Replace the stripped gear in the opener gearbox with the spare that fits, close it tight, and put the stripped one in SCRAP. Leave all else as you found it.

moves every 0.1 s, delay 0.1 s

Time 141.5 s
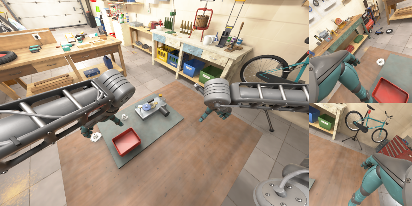C547 R566605327495600503593504535096t515488623i521606624m504606625r487607622e629549287 L447592307504600507598495518096t515512623i521394624m504394625r487393622e433527227 E462546

hold
B504500495
B514500483
B529500467
B543501452
B553503439
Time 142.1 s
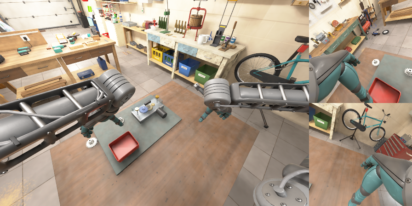C547 R566605327495600503593504535096t515488623i521606624m504606625r487607622e629549288 L448592306504600506598495518096t515512623i521394624m504394625r487393622e434527224 E462546

B559506431
B561509428
B558511429
B552512435
B542513444
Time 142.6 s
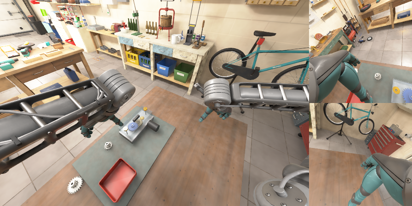C547 R566605328494600503593504535096t515488623i521606624m504606625r487607622e630549288 L447592307504600506598495518096t515512623i521394624m504394625r487393622e435527223 E462546

B531511458
B518507474
hold
hold
hold
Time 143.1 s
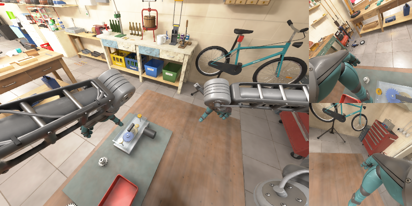C547 R566605328494600503593504535096t515488623i521606624m504606625r487607622e629549287 L447592307504600506598495518096t515512623i521394624m504394625r487393622e433527227 E462546

hold
hold
hold
hold
hold
E504503
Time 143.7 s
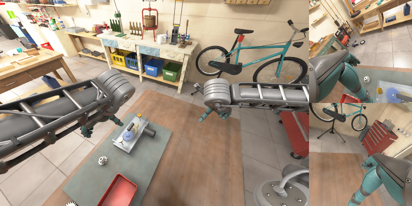C547 R566605327495600503593504535096t515488623i521606624m504606625r487607622e629549287 L447592307504600507598495518096t515512623i521394624m504394625r487393622e433527227 E462546

E524514
E555532
E586550
E603559
E597556
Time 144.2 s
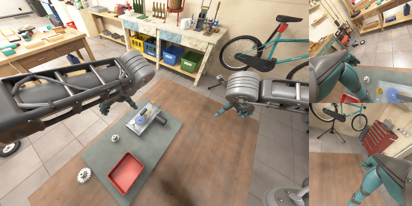C554 R586602311495600504599504513096t515488623i521606624m504606625r487607622e639547258 L466589317505600506600495495096t515512623i521394624m504394625r487393622e434525243 E475554

E570540
hold
hold
hold
hold
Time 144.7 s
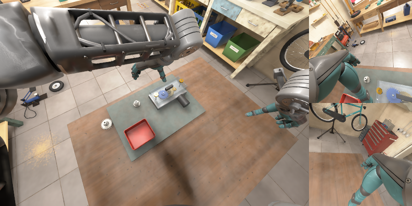C564 R605599284497600505599504483096t515488623i521606624m504606625r487607622e640544217 L493587325507600504594495466096t515512623i521394624m504394625r487393622e440522263 E492564

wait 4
Li501500500r500513502
Li502500500m501500500r500540494
Li502500500m502500500r502560468
Lr503549450
Lr503522454
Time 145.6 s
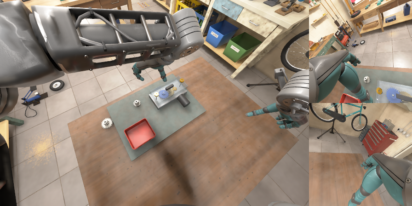C564 R606599283497600505598504483096t515488623i521606624m504606625r487607622e640544217 L493587325507600504594495465096t515512623i523395624m505394625r487438612e440522264 E492564

hold
hold
hold
hold
Ri501500500r500487501
Ri502500500m501500500r500460494
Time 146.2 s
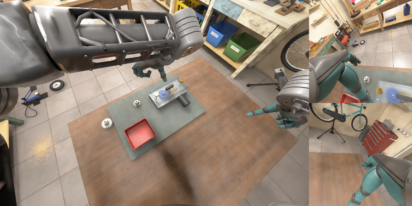C564 R606599283497600505598504483096t515488623i521606624m504606625r487606622e640544217 L493587325507600504594495465096t515512623i523394624m506394625r490460566e440522264 E492564

Ri502500500m502500500r502440468
Rm502500500r503451451
Rr503478454
Rr501496476
hold
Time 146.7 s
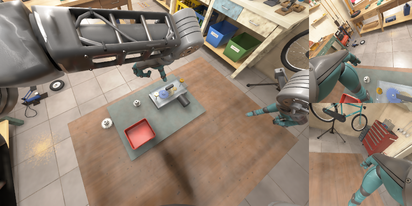C564 R606599283497600505598504483096t515488623i523606624m506606625r490540570e640544217 L493587325507600504594495465096t515512623i523394624m506394625r490460566e440522264 E492564

Rr500500498
hold
R497501500500500502500
R494503501500500504500
R490506502500500507500e500501501
R485507502501500510500
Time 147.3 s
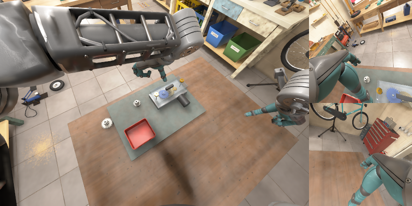C564 R604600284493600505598508483096t515488623i523606624m506606625r490540566e640544217 L493587325507600504594495465096t515512623i523394624m506394625r490460566e440522264 E492564

R481508502501500512500e500500500
R476509503501500515500e500501501
R471509504501501518500e501502501
R466507504501502521500e501504501
R462504504501503523500e501503501
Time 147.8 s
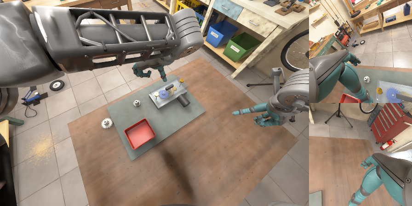C564 R590605285467594507593533482096t515488623i523606624m506606625r490540566e640545217 L493587325507600504594495465096t515512623i523394624m506394625r490460566e440522264 E492564

R458501504501505525500e501504501
R454497505501507528500e501504500
R451491507500508530500e501503501
R449484509500510532500e501504502
R449477512500512534500e501504501
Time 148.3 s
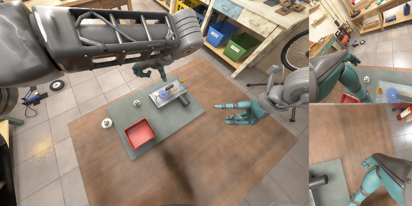C564 R565602288428568515564572474096t515488623i523606624m506606625r490540566e641547218 L493587325506600504594495465096t515512623i523394624m506394625r490460566e440522264 E492564

R451470515499514536500e501505501
R455463518497517537500e501506502
R461456523496519538500e501506502
R469451528495521538500e501505502
R478448533492524539500e501506502
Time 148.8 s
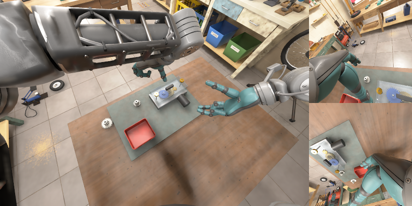C564 R541582299409514539498592462096t515488623i523606624m506606625r490540566e642551220 L493587325506600504594495465096t515512623i523394624m506394625r490460566e440522264 E492564

R488447537490526539500e501506502
R500450542488527538500e501508504
R512454545486529537500e501507503
R523462547483530537500e501507503
R532471547481531536500e501506503
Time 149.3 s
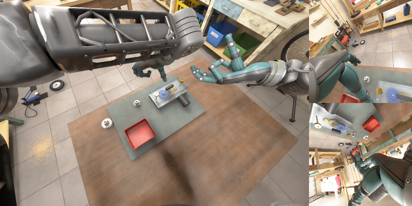C564 R541554321444474579426557465096t515488623i523606624m506606625r490540566e642554222 L493587325507600504594495465096t515512623i523394624m506394625r490460566e440522264 E492564

R540483546478531534500
R544496543476531532500
R547507538475531531500e501510506
R546516532474530529500e500514510
R542521528474527526500e500520514
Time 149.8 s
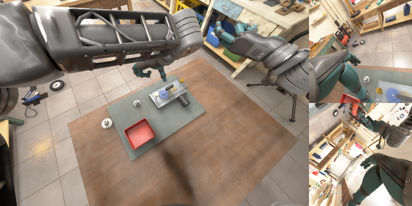C564 R566552344507498600400496507096t515488623i523606624m506606625r490540566e642557224 L493587325507600504594495465096t515512623i523394624m506394625r490460566e440522264 E492564

R533519526477523523500
R519514525481516518500e496535531
R505509523484509514500e491534537
R494506520486504510500e486530539
R485506517486500508500e484527538
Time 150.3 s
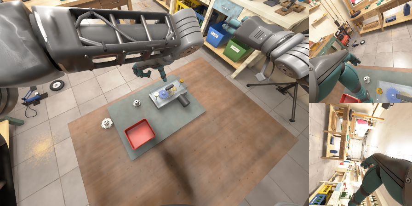C564 R578561356529540587414472542096t515488623i523606624m506606625r490540566e640571237 L493587325506600504594495465096t515512623i523394624m506394625r490460566e440522264 E492564

R478508513486497507500
R472508509485495505500
R469510506484493505500
R468515505482492505500e476512534
R470523503479492505500e475513531
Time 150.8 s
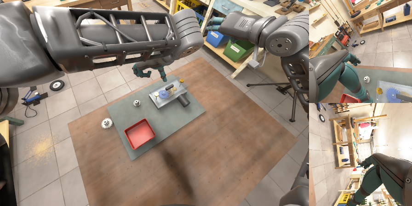C564 R564567361517565574413474543096t515488623i523606624m506606625r490540566e631582256 L493587325506600504594495465096t515512623i523394624m506394625r490460566e440522264 E492564

R471531501475493506500e475511528
R473537498472495506500e476507525
R476538495471496505500e478504522
R479535492473497504500e481503518
R482529491476497502500
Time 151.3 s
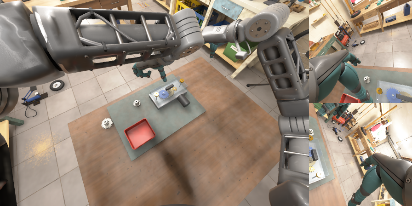C564 R550585359503593537411486543096t515488623i523606624m506606625r490540566e618587270 L493587325506600504594495465096t515512623i523394624m506394625r490460566e440522264 E492564

R485524491480498501500
R487518492483498501500
R490515492486498501500
R492511493489498501500
R494507495492499500500
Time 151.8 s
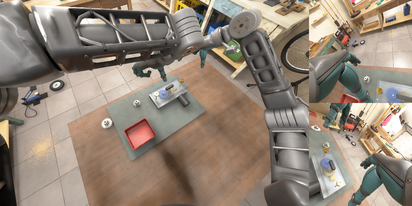C564 R543596353500600506409498542096t515488623i523606624m506606625r490540566e610588277 L493587325506600504594495465096t515512623i523394624m506394625r490460566e440522264 E492564

R496504497
R498501499498500500500
hold
R500500500
hold
Rt500503501i500496501m500496500 Lt500497501i500504501m500504500
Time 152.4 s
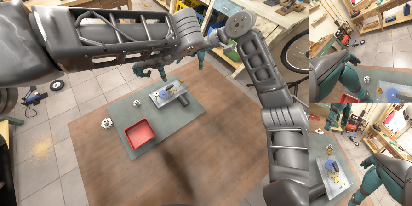C564 R541597352500600500409500541096t515488623i523606624m506606625r490540566e608588278 L493587325507600504594495465096t515512623i523394624m506394625r490460566e440522264 E492564

R500502500t500512501i500485501m500488500 L500501500500504500500t500488501i500515501m500512500
R500506500m500488500e504499497 L499503499500509501500m500512500
R500510500501499500500t500512500i501489500m500488500 L498507498501519502500t500488500i501511500m500512500
R501511499t500511500i501489500m500488500 L498511496501529502500t500489500i501511500m500512500
R501511499t500513500i500488500m500488500 L497513496501536502500t500487500i500512500m500512500e469496494
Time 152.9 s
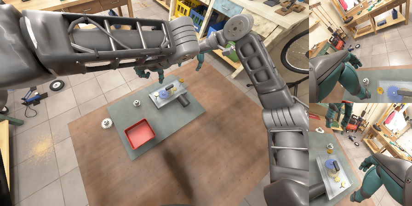C564 R541600352500600500409500541072t515502624i524589626m506591625r490540566e609588277 L492589325505600503585497448073t515498624i524411626m506409625r490460566e437521263 E492564

R500510500t500513500i500489500m500488500 L496514495501540502500t500487500i500511500m500512500e465498493
R500508500t500510500i500495500m500495500 L496515495501542503500t500490500i500505500m500505500e462502494
R499508500t500503500i500497500m500495500 L496515495500542502500t500497500i500503500m500505500e461507495
R500507500t500502500i500498500m500496500 L497515496500542502500t500498500i500502500m500504500e461511495
R500507500t500505499i500495499m500496499r500500499 L497515496500541502500t500495499i500505499m500504499r500500499e463514495
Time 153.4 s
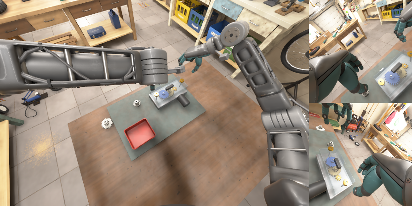C564 R541605352500600501409500541045t515517624i524576626m506577625r490540566e610590276 L490596322502600501529501404045t515483624i524424626m506423625r490460566e419522260 E492564

R500505500t500501500i500499500m500499500r500501500 L497517496500534501500t500499500i500501500m501501500r500499500e470515497
R500504500t500501500 L498519497499525501500t500499500
R500503500t500499500 L499519498499514501500t500501500
R500502500 L500517500500505500500
R500501500r500499500 L500510500r500501500
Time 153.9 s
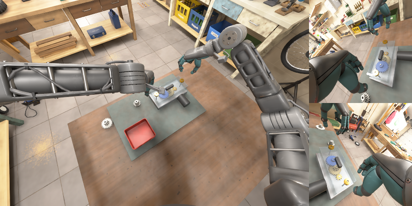C564 R541607352500600501409500541041t515519624i524575626m506576625r490541566e610591275 L489606321499600500482500402041t515481624i524425626m507425625r490459566e406529260 E492564

hold
hold
R500501500500505500500t500502500i500498500m500498500 L501501501500505500500t500498500i500502500m500502500
R499503499500512500500t500505499i500496499m500497499r500500499 L502503501500511500500t500495499i500504499m499503499r500500499
R498506498500523500500t500502500i500499500m500498500r500501500 L504505502500521500500t500498500i500501500m500502500r500499500
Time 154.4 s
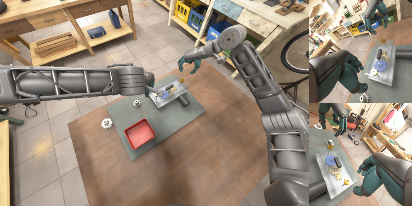C564 R541608352500600501411500545039t515520624i524574626m506574625r490540566e610592275 L490608321500600500478500403039t515480624i524426626m507426625r490460566e406530260 E492564

R498508498499533500500t500507499i499496499m500496499r500500499 L506507503500529500500t500493499i499504499m500504499r500500499e488514501
R498508498500537500500t500499501i500501501m500500501r500500501 L507508504500534499500t500501501i500499501m500500501r500500501e488517502
R498508498500538500500i500501500m500501500 L507508504500535499500i500499500
R497509497500538500500 L507508504500536500500e490535509
R497509498500538500500 L507509504500536500500i500499500m500499500e491552513
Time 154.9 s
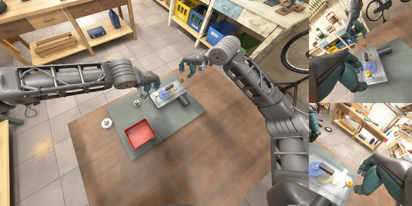C564 R540612351500600500451500587036t515522624i524572625m506573625r490540567e614593271 L493612323500600500430500428036t515478624i524428625m506427626r490460567e400538262 E492564

R497509498500539500500 L507509504501537500500r500500499e494561513
R497509498500541500500r500500499 L506510505501539500500e505561514
R496510497499545500500 L507510505500543500500e519547515
R497510497499547500500 L507511505500545499500e529533516
R497510498500547500500 L507510504501545499500
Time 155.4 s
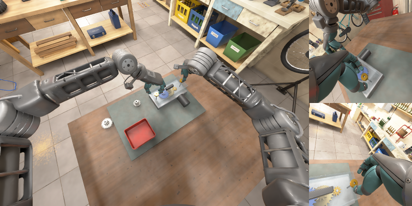C564 R538617349500600500524501597037t515521625i524573625m506573625r490540566e607596276 L497617325500600499400500491037t515479625i524427626m506427626r490460566e401566269 E492564

R498509498500543499500 L505509503501540500500
R497508498499536499500e477482518 L503507501501534500500
R497506499499531499500e491454520 L502506501501530500500
R501505501500532499500e493440520 L502506501501530500500
R502506501500534500500e486444517 L502506501500531500500
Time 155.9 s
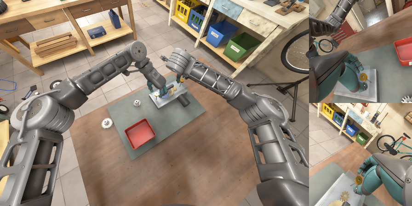C564 R537621348500600500580500560037t515521625i524573625m506573625r490540566e593590285 L499621326500600500415500553037t515479625i524427626m506427626r490460566e419574276 E492564

R501504500500530500500e483459512 L500504500500527500500e533495505
R500503500500521500500e485476508 L499503500500519501500e525495503
R500502499500511500500 L499502500501510501500
R500501499
hold
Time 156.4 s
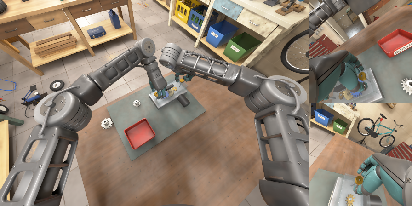C564 R538622349500600500597500525037t515521625i524573625m506573625r490540566e587572291 L499622326500600500439500579037t515479625i524427626m506427626r490460566e433573278 E492564

hold
R500501500t500503500i500498500m500498500e499495501 Lt500497500i500503500m500503500
R500502500499500500500t500505499i500499500m500499500e500493500 L500499499t500495499m500503499
Rt501515497i499494499m500494499r500500498 Lt501484497i499508499m500508498r500500498
R500500500t500509500i500491500m500491500r500500501 Lt500491500i500506500m500510500r500500501
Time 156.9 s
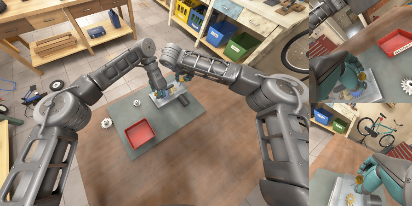C564 R538623349500600500597500525032t515525624i524571625m506572625r490540566e587571291 L499622325500600500439500579031t515475624i524430626m506429625r490460566e433573278 E492564

Rt500505499i500497499m500497499r499500500 Lt500499501i500505500m500506501r500500501
Rt501514495i499494498m500495497r500501498 Lt500506501i501504500m500500501
Rt503526489i499490496m500491495r500500497 Lt500499500i500501500m500502500
Rt503526489i499490497m500490496r500500497 Lt501485496i499506498m500508497r500500498
Rt502526489i499488496m500488496r500500497 Lt502472490i498512496m499514494r500500497
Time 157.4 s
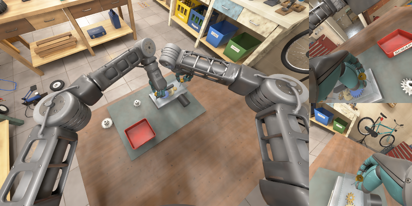C564 R537623348500600499597500525015t516534622i523564624m506565623r490540563e587571291 L499622325500600500439500579020t515471624i524436625m506436626r490460566e433573278 E492564

Rt502526489i498487497 Lt503469486i498515494m499516492r500500497
Rt502527489r500500497 Lt502473489i498512496m499514494r500500497
R502500501500498500500r500501497 L501500500500498500500t501480493i499510497m500512495r500500497
R501500501500488500500t503528488i498488496 L501500500500488500500r500500497
R502500501500476500500r500501498e517473494 L501500500500476500500i499509497r500500497e470500496
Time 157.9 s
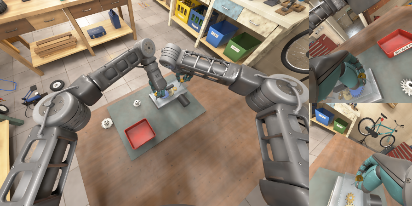C564 R537623348500600499596500528015t516533623i523562624m506564623r490541558e587571291 L499622325500600500437500577015t516468624i524438625m506437625r490460561e433573278 E492564

R502500501501462500500 L500500500500462500500r500499497
R502500501500452501500m499488496r500501498 L500500501500453500500t501482494i498507498m499510496e450496489
R502500501500447501500 L500500501500448500500m499511496r500499498
R502500501500448501500 L500500501500448499500t502479492i498508497m499512495e457485485
R501500501501456500500 L500500501500456499500t502477491i498510496m499513494r499499499
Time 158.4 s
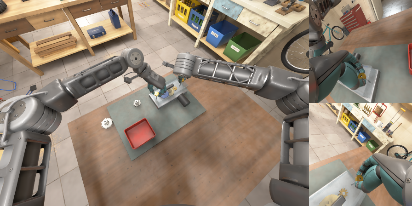C564 R538623348500600499551501586014t517533623i523562624m506563623r490543556e602563285 L499622325499600500401499513015t516468624i524438625m506437625r490459557e412571273 E492564

R501500502501466500500 L500500501500467499500t502476490i498511496
R501500502500481500500 L500500501500481499500t502474490m499514494r500499499
R501500502500493501500 Lt502472488i498512496m499515493
R500500502 L500500502t502474490i498511496m500514494
Rt500528488m500490496 Lt502473489i498512496
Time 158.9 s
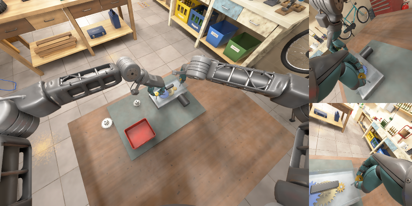C564 R538623348500600499513501599014t517533623i523562624m505562623r490543556e612564278 L499623325500600500404500473015t516468624i523439625m505437625r490457556e402565269 E492564

R500500502500497500500t500526489i499489496m500491496 L500500502500498500500t502475490i499511496m500513494e502495501
R500500502500487500500t499524490i499490496m500492497r500501500 L500500502500488501500t501480493i499508498m499511496
R500500502500476500500t500522491i499492497m500493497 L500500501499477501500t501483494i499506498m499509497
R500500502500469500500t500521492m500494498e515499487 L500500501500469500500t500486496i499505499m499507498
R500500502500466501500t501520493i498493498e513496488 L500500501500467500500t500489497i499504499m500507498e504476498
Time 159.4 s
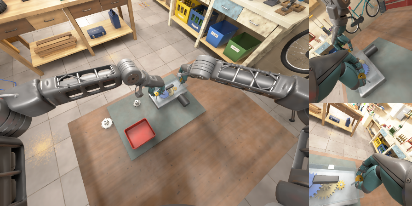C564 R538623348500600499490501600014t515533623i524562624m505563624r490543556e615564275 L499623325500600500412500452015t516468624i524438625m506437625r490457556e402560269 E492564

R500500502501465501500t501519493 L500501501500466500500t500492498i499503499m500505498e504493501
R500500502501464501500i499494498m501494498 L500501501499464500500i499502499e503513504
R500500502500462501500m501495498 L499501501500462500500t500493498
R500500502500461501500t500519493 L499501501500461501500t500491497m500506498
R499500502500461501500 L499501501500460501500t501487496i499505499m500507497
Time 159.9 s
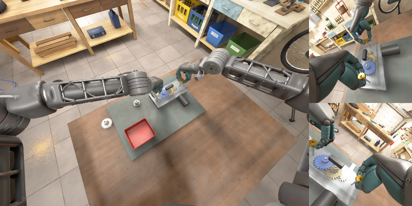C564 R538623348500600499433501574015t516532623i524562624m506563624r490544556e620564271 L499623325500600500458500409017t515469624i523438625m506437625r490457556e404557269 E492564

R499500502501460501500e489507510 L499501501499460501500t501483495i499506499m500509497
R498500502501458501500 L499501501499459500500t502481494i499507498m499510496
R499499502500454501500 L499501501499454501500e539501512
R498500501500449501500 L499501500499449501500t501483495i499505498m499509497
R498500501500446501500e458507529 L499501500500446501500t501485495m500508497e548506510
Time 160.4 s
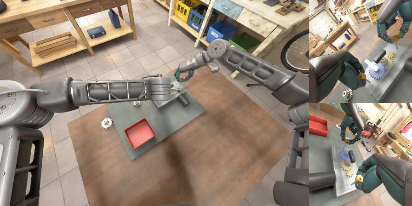C564 R538623349501600499400501508015t516533623i524563624m506564624r490544556e614569277 L499622326501600500532500405016t515469624i523439625m506438625r490457556e418557275 E492564

R498500501500444501500 L499501500500445501500i499504499
R498500501500444501500 L499500500499444501500t501486496i500504499m500507498
R498500500500444501500t500517494i498492498e440500525 L499500499499444501500
R498500499500444500500 L499501499499445501500e543509499
R498500499500445500500 L499501499499446501500t501487496i499503499m500507497e542493495
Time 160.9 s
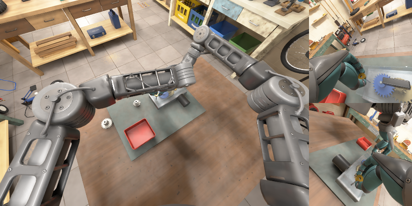C564 R538623349499600500439499421015t516533623i523563624m506564624r490544556e589572290 L499622325500600500597500476016t515469624i524439625m506438626r490457556e442563278 E492564

R498500499500452500500e453489509 L499501499500453500500t500488496m500506497e537487495
R498500498500459500500e464479505 L499501499500461500500t500489497i499502500m500505498e528490494
R499500499500464500500t500515495i499493498e472476502 L499501498500466500500t500490497e524494495
R499500499500473500500t500506498i500497499m500498499 L500501498499474500500t500496499i500501499m500502499e518497495
R499500499500484500500t500499500i500501500m500501500 L500501498500484500500t501500500i500499500m500499500
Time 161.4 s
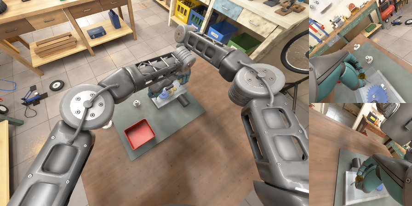C564 R538623349499600500510500401016t516533623i523563625m506564624r490544556e567564294 L499622325500600500587500549017t515470624i523439625m507438625r490457556e459560275 E492564

R500500499500492500500t500497500i500503500m500503500 L500501499500493500500t500502500i500497500m500497500e506499499
R500500499500497499500t499496500i500505500m500505500e498496499 Lt500504500i500495500m500495500
Lt500507500i500492500m500493500r500501504
Ri500502500m500501500 Lt500505500r500502506
Rt500497500i500501500m500500501r500499502 Lr500502507
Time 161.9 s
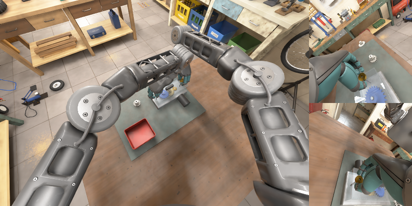C564 R538623349500600500521500402026t516528623i524568625m506569624r490544556e565562295 L499622325500600500582500557030t515476624i524431625m507431625r490458558e462559274 E492564

R500501500500502500500t500496501i500501501m500501501r500499505 L500500500500502500500r500501505
R500501500500519500500i500502501m500502501r500499505 L500501500500519500500r500500504e488500503
R500500500501541500500r500499505 L500501500500542500500e472503507
R501499501501555500500t499499500i500501500r500499505 L501500500500556499500e461509510
R501499501500559500500r500498504 L502499501500558499500r500500501e457512508
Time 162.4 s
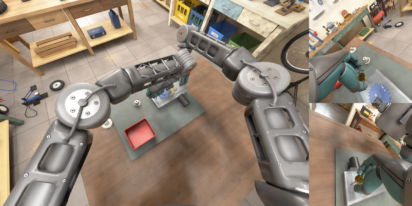C564 R538623349500600501483501401031t516524624i523570626m506570625r490542562e569563294 L499623325500600499598500522033t515478624i524429625m507429625r490459565e457559276 E492564

R500499500499559500500r500499503 L500499501501558499500e453508505
R500499500500559501500t500499500e564497479 L500500501501558499500e455492502
R500500499500559501500 L500501500501558500500
R501499499500559500500e557490470 L500501499500558500500
R500499500500557500500 L499501498500556500500
